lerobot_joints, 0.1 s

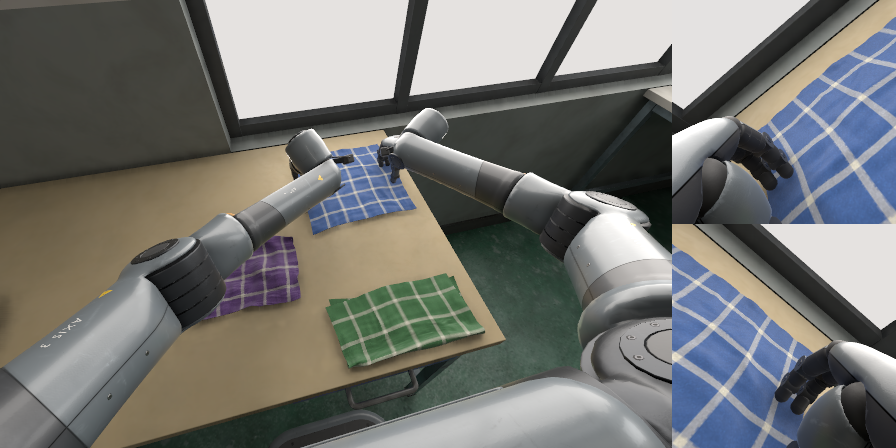R joints 44 51 -52 72 48 -46 34, 715 -322 772, -1 0 -100, 100 2 -1, 54, tips 17 12 124, 27 82 125, 6 82 125, -16 82 121. L joints 65 -4 -62 36 24 -57 65, 710 -95 773, -1 1 -100, -100 -3 1, 54, tips 17 -11 124, 27 -82 125, 6 -82 125, -16 -82 121. Torso joints 604. Base. Head -14 52. Camera 124 -19 1352, 60 -15 -79, -24 -97 0
{"right_j1.pos": 43.8, "right_j2.pos": 50.5, "right_j3.pos": -52.1, "right_j4.pos": 72.2, "right_j5.pos": 48.1, "right_j6.pos": -45.9, "right_j7.pos": 34.0, "right_grip.pos": 56, "right_thumb_x.pos": 16.7, "right_thumb_y.pos": 11.8, "right_thumb_z.pos": 123.5, "right_index_x.pos": 26.7, "right_index_y.pos": 81.7, "right_index_z.pos": 124.6, "right_middle_x.pos": 5.6, "right_middle_y.pos": 81.9, "right_middle_z.pos": 124.7, "right_ring_x.pos": -15.7, "right_ring_y.pos": 82.2, "right_ring_z.pos": 121.1, "left_j1.pos": 64.8, "left_j2.pos": -3.9, "left_j3.pos": -62.4, "left_j4.pos": 36.0, "left_j5.pos": 24.1, "left_j6.pos": -57.3, "left_j7.pos": 65.0, "left_grip.pos": 56, "left_thumb_x.pos": 16.8, "left_thumb_y.pos": -11.4, "left_thumb_z.pos": 123.6, "left_index_x.pos": 26.7, "left_index_y.pos": -81.8, "left_index_z.pos": 125.0, "left_middle_x.pos": 5.6, "left_middle_y.pos": -82.2, "left_middle_z.pos": 124.8, "left_ring_x.pos": -15.7, "left_ring_y.pos": -82.2, "left_ring_z.pos": 121.4, "t1.pos": 604.1, "forward.pos": 0.0, "left.pos": 0.0, "turn_left.pos": 0.0, "pan.pos": -14.1, "tilt.pos": 52.0}

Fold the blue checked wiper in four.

{"right_j1.pos": 43.7, "right_j2.pos": 49.7, "right_j3.pos": -52.4, "right_j4.pos": 71.1, "right_j5.pos": 47.5, "right_j6.pos": -45.2, "right_j7.pos": 34.1, "right_grip.pos": 56, "right_thumb_x.pos": 16.8, "right_thumb_y.pos": 11.6, "right_thumb_z.pos": 123.5, "right_index_x.pos": 26.3, "right_index_y.pos": 81.8, "right_index_z.pos": 124.5, "right_middle_x.pos": 5.6, "right_middle_y.pos": 82.1, "right_middle_z.pos": 124.8, "right_ring_x.pos": -15.3, "right_ring_y.pos": 81.7, "right_ring_z.pos": 120.8, "left_j1.pos": 65.4, "left_j2.pos": -4.3, "left_j3.pos": -64.9, "left_j4.pos": 34.2, "left_j5.pos": 26.0, "left_j6.pos": -55.6, "left_j7.pos": 65.9, "left_grip.pos": 57, "left_thumb_x.pos": 16.9, "left_thumb_y.pos": -11.0, "left_thumb_z.pos": 123.7, "left_index_x.pos": 26.2, "left_index_y.pos": -81.2, "left_index_z.pos": 124.2, "left_middle_x.pos": 5.6, "left_middle_y.pos": -82.4, "left_middle_z.pos": 124.8, "left_ring_x.pos": -15.3, "left_ring_y.pos": -82.4, "left_ring_z.pos": 121.5, "t1.pos": 604.6, "forward.pos": 0.2, "left.pos": 0.0, "turn_left.pos": 0.0, "pan.pos": -14.0, "tilt.pos": 51.9}
